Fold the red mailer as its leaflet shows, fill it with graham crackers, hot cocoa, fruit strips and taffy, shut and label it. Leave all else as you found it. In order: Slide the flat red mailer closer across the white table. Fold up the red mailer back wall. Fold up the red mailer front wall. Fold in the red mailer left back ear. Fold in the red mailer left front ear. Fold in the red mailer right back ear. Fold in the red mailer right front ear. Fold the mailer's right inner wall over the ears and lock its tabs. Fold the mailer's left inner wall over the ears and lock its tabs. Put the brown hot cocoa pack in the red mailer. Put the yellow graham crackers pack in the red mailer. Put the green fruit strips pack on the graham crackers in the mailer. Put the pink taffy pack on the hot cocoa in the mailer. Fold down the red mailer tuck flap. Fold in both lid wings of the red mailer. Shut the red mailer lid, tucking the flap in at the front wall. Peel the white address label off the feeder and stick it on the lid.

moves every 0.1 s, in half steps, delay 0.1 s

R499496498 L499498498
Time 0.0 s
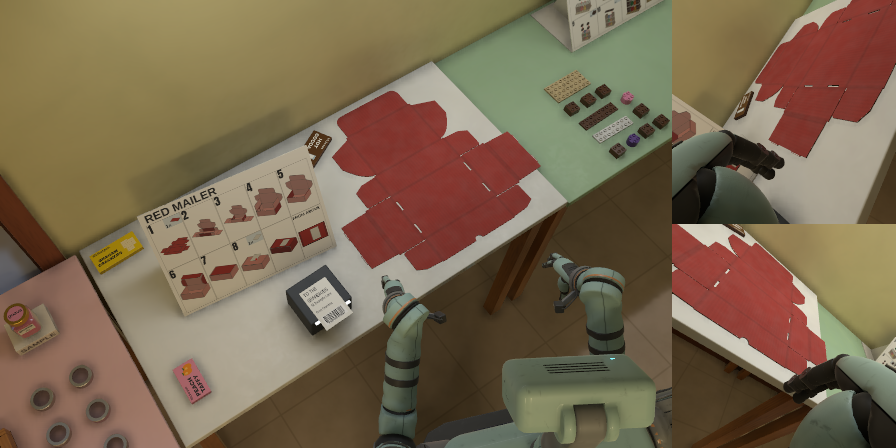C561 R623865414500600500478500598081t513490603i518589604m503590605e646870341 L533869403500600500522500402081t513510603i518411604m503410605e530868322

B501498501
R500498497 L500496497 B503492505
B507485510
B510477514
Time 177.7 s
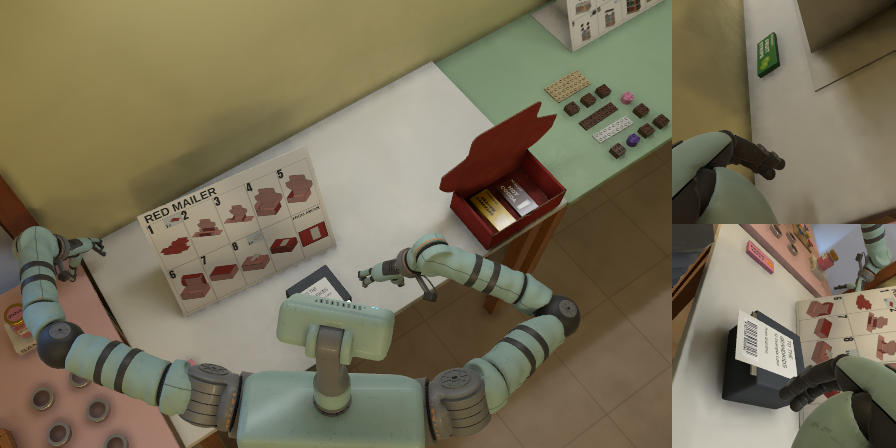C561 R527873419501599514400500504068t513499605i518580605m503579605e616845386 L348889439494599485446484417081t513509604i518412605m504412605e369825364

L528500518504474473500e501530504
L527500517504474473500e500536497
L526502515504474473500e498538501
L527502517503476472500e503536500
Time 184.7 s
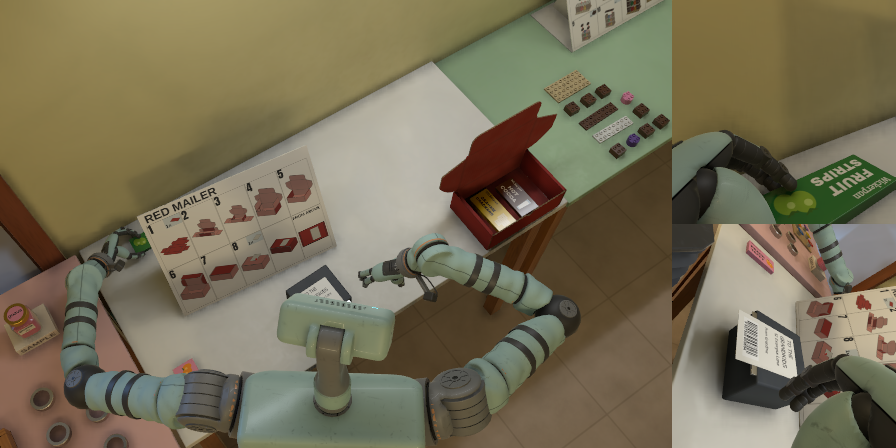C561 R527873419501599514400500504068t513499605i518580605m503579605e616845386 L371903459561572534538511408041t512487604i518438605m503428606e371860354

L456496466493500511500i500499500
L460498468495500509500
L466498471496500508500
L479498481t501497500i499499500
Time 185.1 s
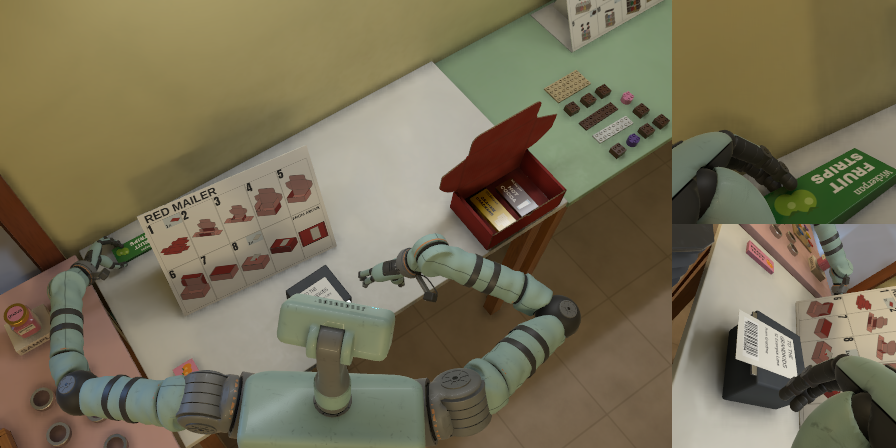C561 R527873419501599514400500504068t513499605i518580605m503579605e616845386 L361903452555578531537511408042t513487605i519438605m503428606e369856350

Li499500500
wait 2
Lt500498500m500502500
L502496499t499500500i500499500m500500501
Lt500501500m500499500
Lt500502500i500498500m500498500
L503494497t500503500i500497500m500498499
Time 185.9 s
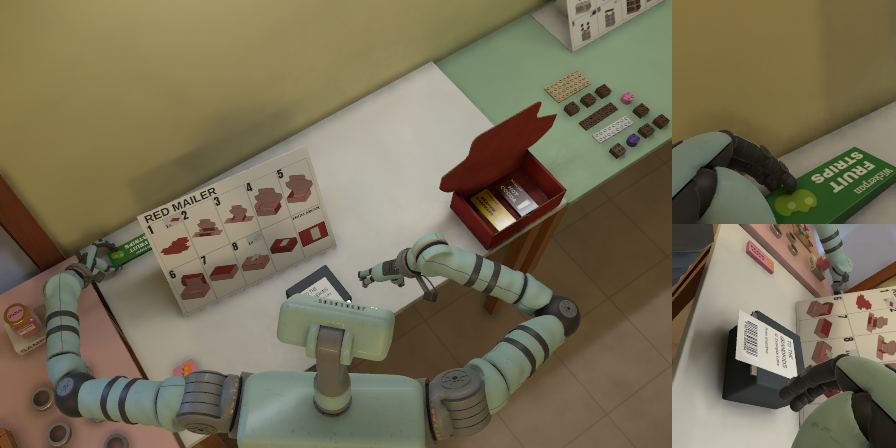C561 R527873419501599514400500504068t513499605i518580605m503579605e616845386 L359902450554578530537511408043t513488605i518438605m503427606e369856349

L503492497498498501500t500503500i500496500m500497500
L507492502492496512500t500509500i500488500m500492500
L514490507484492524500t500512500i500484500m500489500
L518488509479490528500m500493499
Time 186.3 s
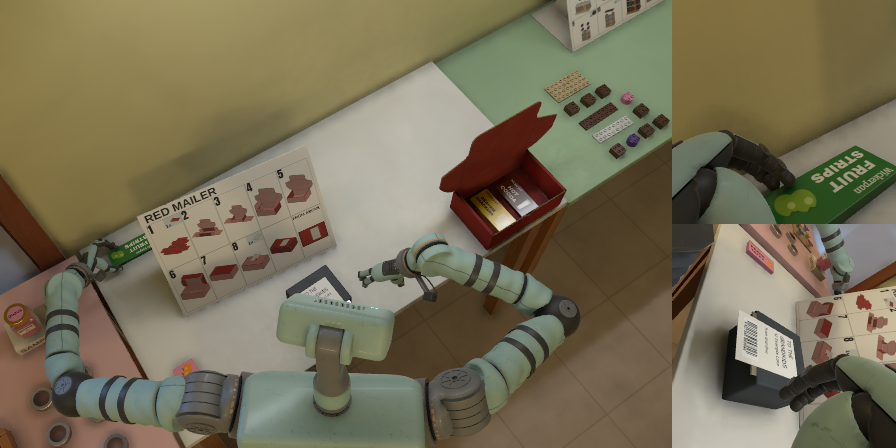C561 R527873419501599514400500504068t513499605i518580605m503579605e616845386 L360902451551581529538509408052t513492605i518432605m503423606e368853349

L518490509479490528500i499494500m500499500
L516492507480490529500m500503500
L514494507480490529500m500503500
L514496507479488528500
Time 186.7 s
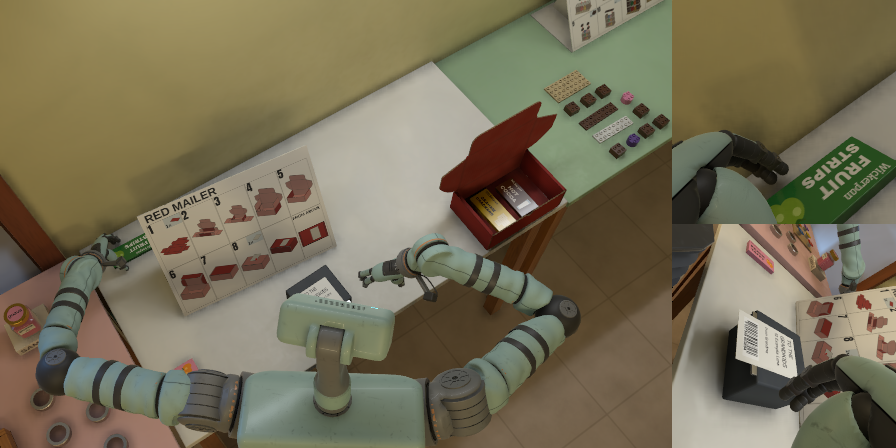C561 R527873419501599514400500504068t513499605i518580605m503579605e616845386 L362902453530594518543504410071t513502605i518419605m503417606e366834355

L515500508479488528500
L515504508480490529500
L514502507482490528500
L509500505488494517500
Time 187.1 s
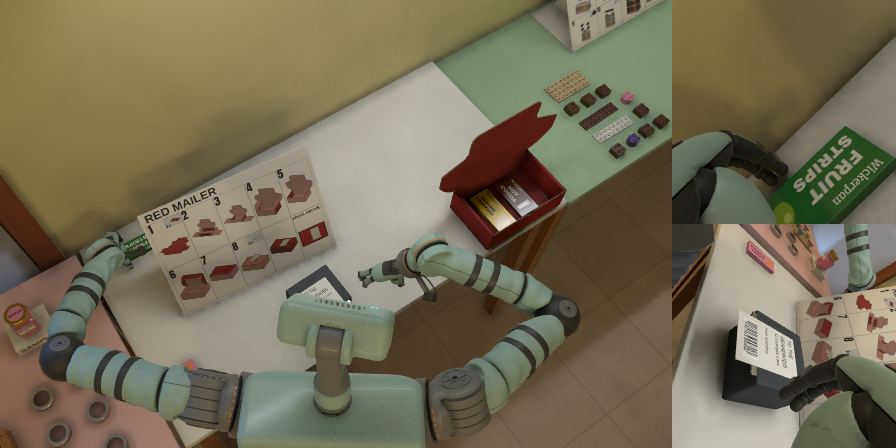C561 R527873419501599514400500504068t513499605i518580605m503579605e616845386 L364903454508600505550500413070t513502605i517419606m503419605e368834361

L504498502495498507500
hold
L502496496t500498500i500502500m500502500
Lt500496500i500504500m500504500
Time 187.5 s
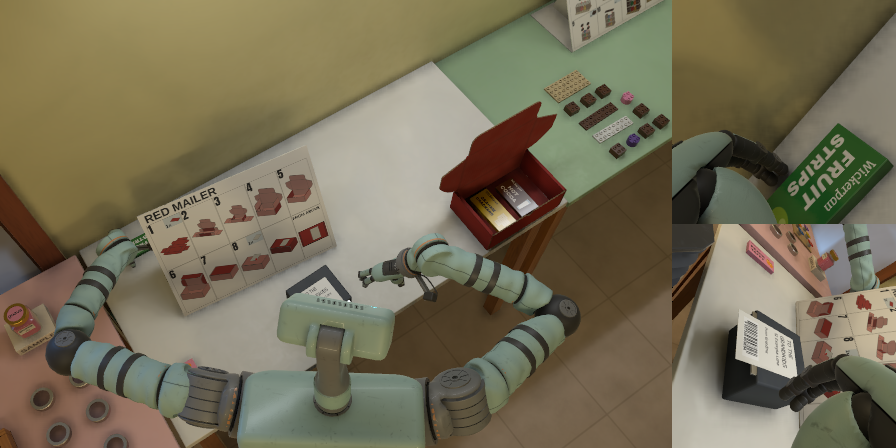C561 R527873419501599514400500504068t513499605i518580605m503579605e616845386 L365903455500600500553500415070t513502605i517419606m503419605e369836364

Li500504500m500505500
L502496499t500496500i500504500m500505500
Lt500496500i500504500m500505500
Li500504500m500505500
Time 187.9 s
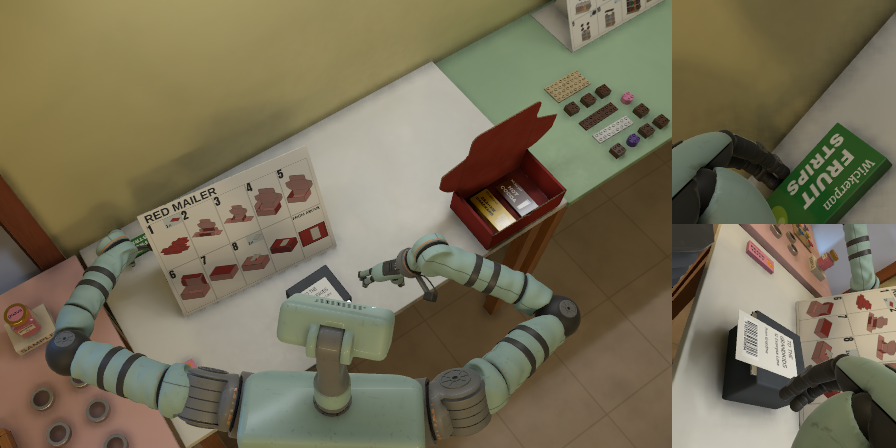C561 R527873419501599514400500504068t513499605i518580605m503579605e616845386 L365903455500600500552500415061t513498605i517424606m503424605e369836364

Lt500496500i500504500m500505500
Li500504500m500505500
Lt500497500i500504500m500505500
Lt500497500i500504500m500505500
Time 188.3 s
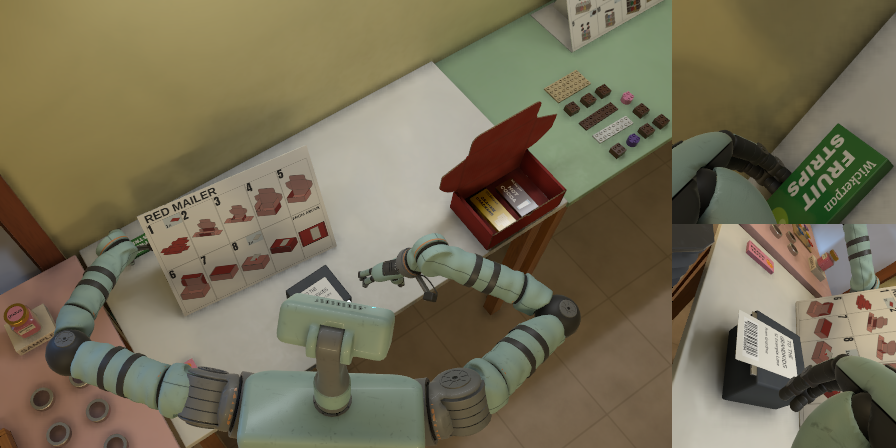C561 R527873419501599514400500504068t513499605i518580605m503579605e616845386 L365903455500600500552500415052t513494605i517429605m503430606e369836364

Lt500496500i500505500m500505500
Lt500501500i500505500m500500499
Lt500498500i500501500m500501500
Lt500491499i500504499m500503499
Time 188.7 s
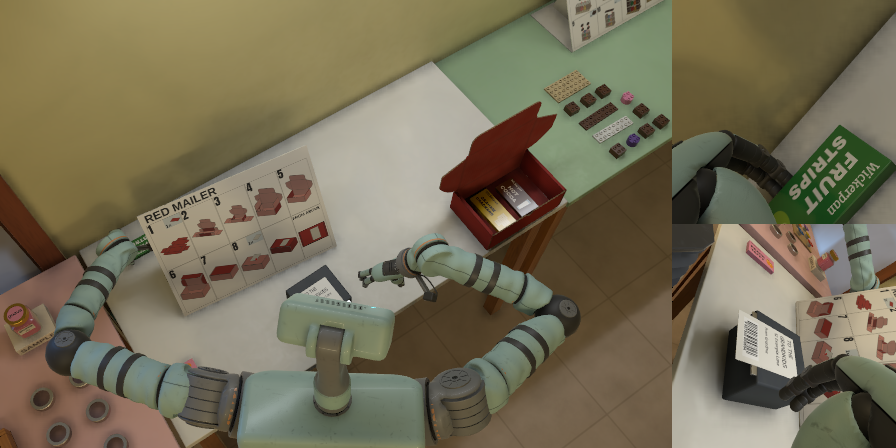C561 R527873419501599514400500504068t513499605i518580605m503579605e616845386 L365903455500600500552500415048t513494605i517433606m503433605e369836364

Lt501483499i500507499m500506499
Lt501483498i500509499
Lt501482498i500511499m500508499
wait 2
R475498505497500500500 L495476491i500511498
R449498511496500501500 L488458479500502500500
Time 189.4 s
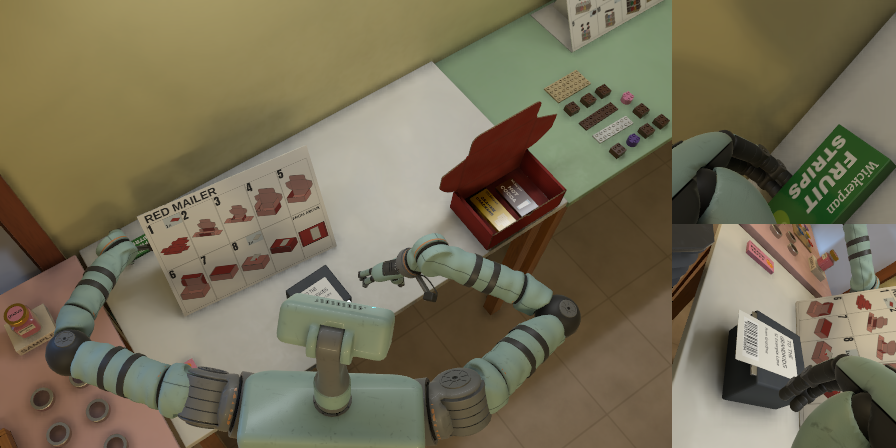C561 R527873419501599514400500504068t513499605i518580605m503579605e616845386 L365903455500600500552500415045t513491605i518434606m503434606e369836364

R441498513496500501500 L480454460500510500500
R441500513496500501500 L476454440500518500500
R441498513496500501500 L485452426500526500500
R441498513496500501500 L497454422500530500500
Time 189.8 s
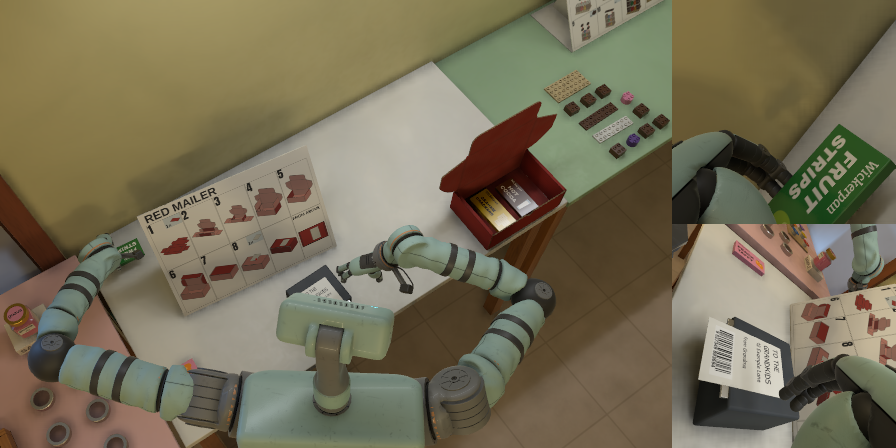C561 R513874422501600509400500504068t513499605i518580605m503579605e605846396 L360894445499600500544500410045t513491605i518434605m503434606e367823357

R442498515496500501500 L507456424499534498500
R442498515 L512458427499536498500
R442500515497500503500 L519460432500536500500
R442500515496500501500 L523464437500536500500
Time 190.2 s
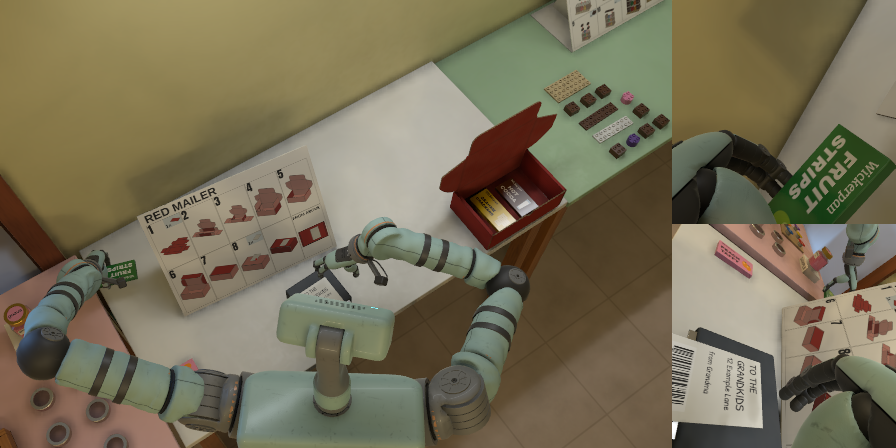C561 R500874426501600506400500504068t513499605i518580605m503579605e593846404 L362885429499600500519500402045t513491605i518434605m503434606e374797350

R441498513496500501500 L532470442499536498500
R439496512496500501500 L540476445499538498500
R442498515496500501500e438508516 L544478450499538498500
R448498515497500503500 L545478454499536498500
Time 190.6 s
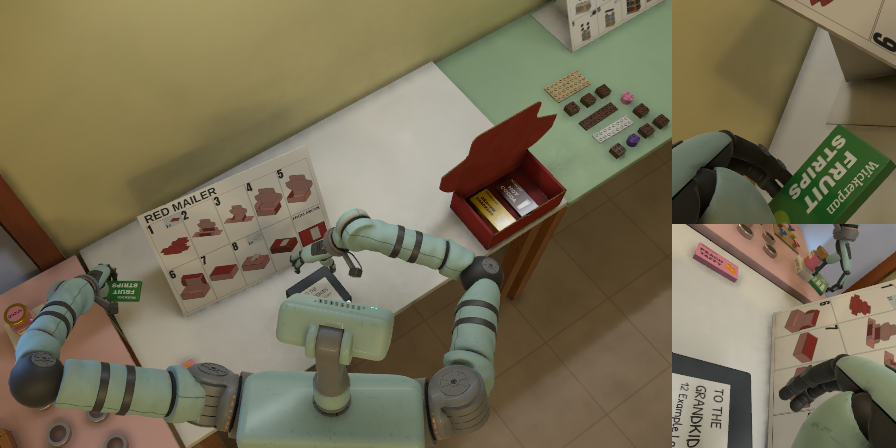C561 R486874429501600501400501504068t513499605i518580605m503579605e579846409 L368879417499600501493500400045t513491605i518434605m503434606e375792337

R470498507 L547482463499536498500
L550488469499538498500
R502496499 L551490473499538498500
R502496499 L549490475499538498500
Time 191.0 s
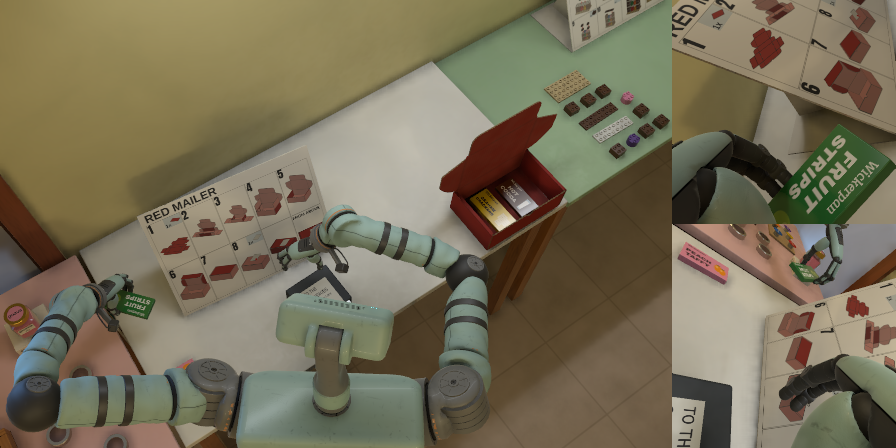C561 R480875431500600500400500503068t513499605i518580605m503579605e572847411 L378877410499600500466500406045t513491605i518434605m503434606e376794327

L549492475499538498500
L547492479499534498500
L530494486500522500500
hold
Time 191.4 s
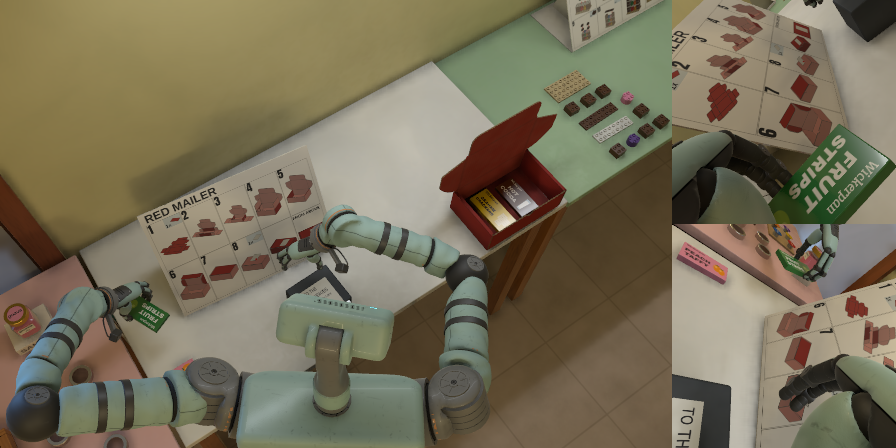C561 R480875431500600500400500504068t513499605i518580605m503579605e572847411 L388875405500600500444500417045t513491605i518434605m503434606e376796324

hold
hold
B499500503
B497501512
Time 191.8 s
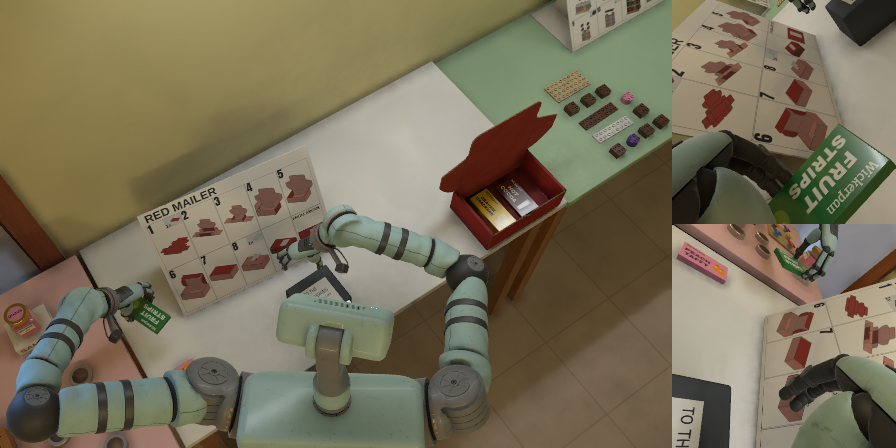C561 R480875431500600500400500504068t513499605i518580605m503579605e572847411 L388876405500600500442500418045t513491605i518434605m503434606e376796323

B493502524
B489503537
L501496494502500499500 B486503548
B483503558
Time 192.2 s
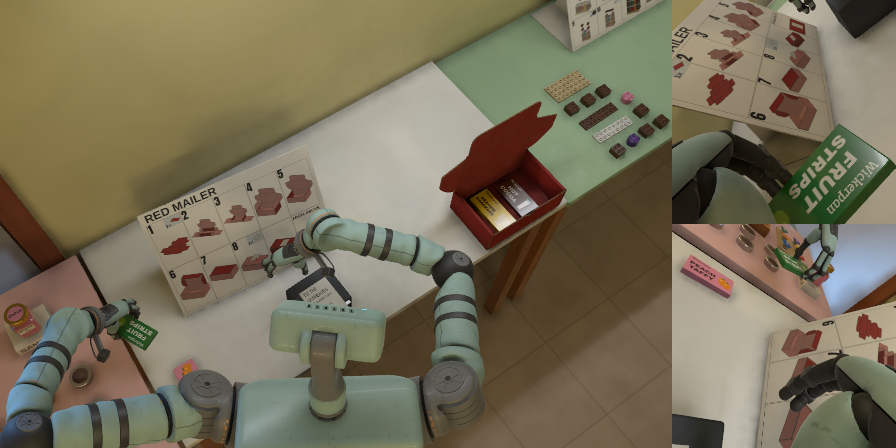C561 R469875425500600500400500495068t513499605i518580605m503579605e564847413 L380876391500600500450500414045t513491605i518434605m503434606e375796312

B480504566
Lt499482498m501508498 B479504571
B478504574
B478504575
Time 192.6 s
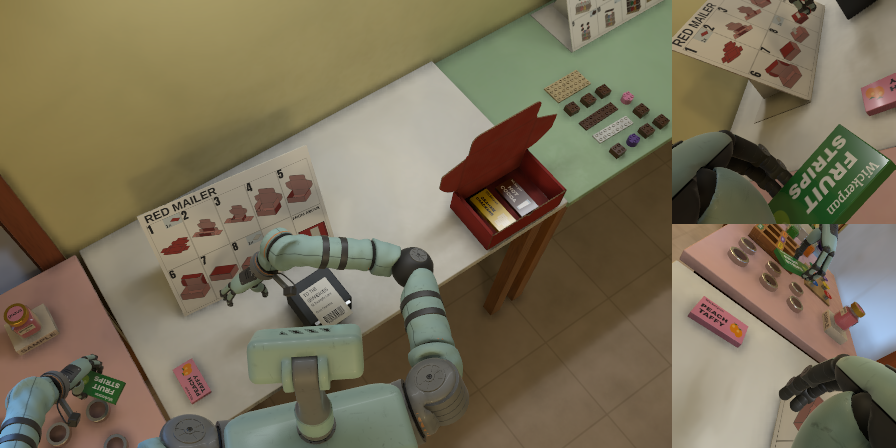C561 R446875408500600500403500475068t513499605i518580605m503579605e543847415 L366876357500600501468500405045t513491605i518434605m504434606e377796280

B478504574
B479504570
Lt502482498 B482504563
B484503555
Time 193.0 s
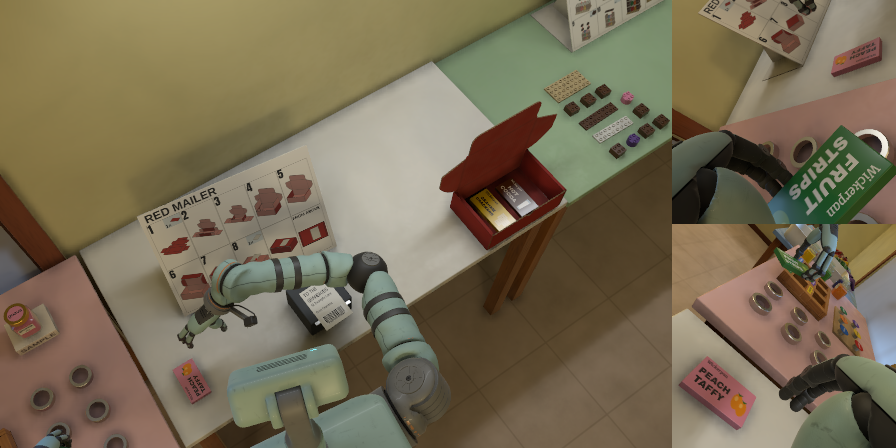C561 R426875385500600500411500454068t513499605i518580605m503579605e518847413 L358876317500600501490501401045t512492605i518434605m504434606e386796244

B487502545
B490502533
B494502520
hold
